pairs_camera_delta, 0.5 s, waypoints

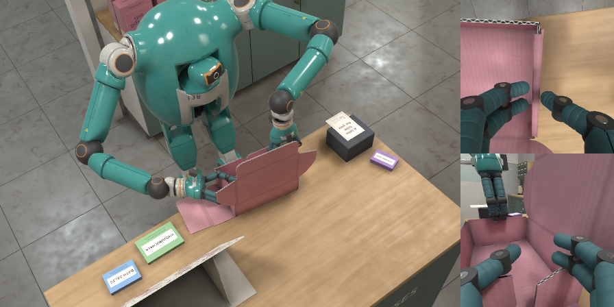R 5 103 1693, 100 -3 -3, 0 71 -71, 36, tips 0 -28 145, 12 27 146, -12 24 146. L 182 11 1747, 14 69 71, 91 -38 19, 13, tips 0 12 142, 12 -17 144, -12 -18 145. Base. Camera 1459, -8 -63 -77

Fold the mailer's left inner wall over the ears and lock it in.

R: position x=+0 y=+10 z=+9 rotation rx=+1.0 ry=-0.3 rz=+0.3 grip=+2 thumb thumb_x=+0 thumb_y=-1 thumb_z=+0 index index_x=+0 index_y=+0 index_z=+0 middle middle_x=+0 middle_y=+2 middle_z=+1 | L: position x=+15 y=-6 z=-5 rotation rx=+1.7 ry=-1.7 rz=+1.1 grip=+13 thumb thumb_x=+0 thumb_y=+9 thumb_z=+3 index index_x=+0 index_y=-4 index_z=+2 middle middle_x=+0 middle_y=-3 middle_z=+1 | base forward=+0 left=+0 turn_left=+0.0
